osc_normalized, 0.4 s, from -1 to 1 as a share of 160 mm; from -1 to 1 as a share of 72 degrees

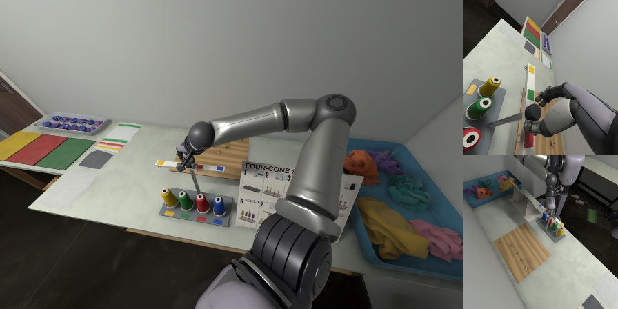R 461 -197 275, 0 0 -100, 100 7 0, 38, tips 13 14 105, 20 64 105, 6 65 105, -9 34 55. Base. Head -45 49. Camera 105 -58 715, 46 -47 -75, -71 -70 0

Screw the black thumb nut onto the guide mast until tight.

[-0.002, 0.001, -0.003, 0.001, -0.001, 0.002, 0.23, -0.001, 0.030, 0.000, 0.000, -0.021, 0.000, 0.000, -0.021, 0.000, 0.000, 0.000, 0.000, 0.000, 0.000, 0.000, 0.000, 0.000]
